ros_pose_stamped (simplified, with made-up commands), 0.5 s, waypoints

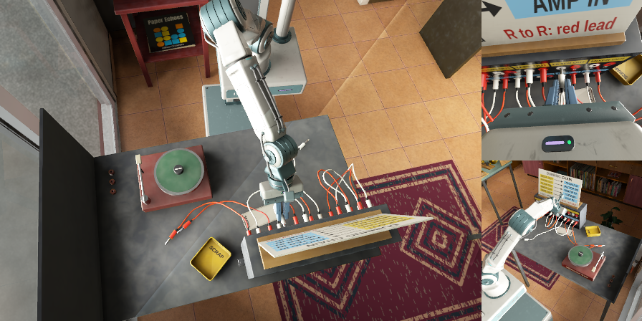R 716 -7 144, 57 8 -82, 11 -99 -1, 11. Camera 882 -194 1020, -37 9 -93, 12 99 5
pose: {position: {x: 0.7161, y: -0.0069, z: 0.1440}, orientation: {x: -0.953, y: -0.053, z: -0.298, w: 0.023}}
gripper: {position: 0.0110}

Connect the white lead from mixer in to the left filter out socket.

pose: {position: {x: 0.7410, y: -0.0040, z: 0.1441}, orientation: {x: -0.952, y: -0.054, z: -0.301, w: 0.024}}
gripper: {position: 0.0003}
